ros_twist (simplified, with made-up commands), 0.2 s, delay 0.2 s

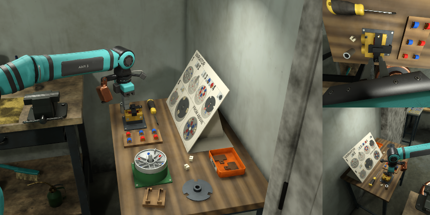R 530 460 95, 0 0 -100, 52 -86 0, 15. Camera 748 -791 826, -4 86 -51, 100 4 -2

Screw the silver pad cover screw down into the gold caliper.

twist: {linear: {x: -0.001, y: -0.001, z: -0.001}, angular: {x: 0.00, y: 0.00, z: 0.00}}
gripper: {position: 0.000}
